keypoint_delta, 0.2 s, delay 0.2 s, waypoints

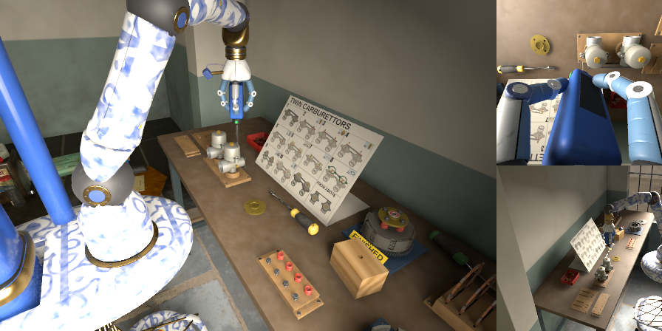R -32 286 808, 1 100 -1, 3 1 100, 38, tips 0 -23 143, 26 14 145, -25 12 145. Base. Camera 1410, 1 52 85, 100 -2 0

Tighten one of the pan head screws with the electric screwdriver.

R497523504500501517499501487t500523487i460483474m539483474 B500500500
